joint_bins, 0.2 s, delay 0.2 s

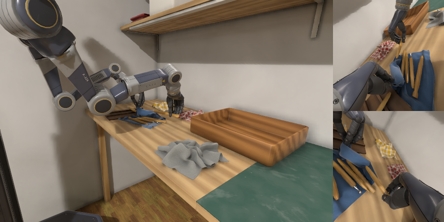R joints -26 42 36 68 5 -79 -48, 604 -75 816, -1 2 -100, 75 66 0, 5, tips 20 37 124, 17 59 126, 3 55 125, -12 50 121, -27 52 109. L joints 5 20 -1 94 27 -81 -29, 519 134 826, 0 -13 -99, -85 53 -7, 0, tips 13 -44 124, 23 -52 126, 3 -52 125, -13 -47 122, -28 -49 109. Torso joints 554. Base. Camera 74 -766 1070, 56 78 -27, 81 -58 1

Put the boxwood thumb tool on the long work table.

135 119 136 144 139 106 101 0 128 128 128 128 128 128 128 128 128 128 128 128 128 128 128 128 128 128 128 128 128 128 0 128 128 128 128 128 128 128 128 128 128 128 128 128 128 128 128 128 128 128
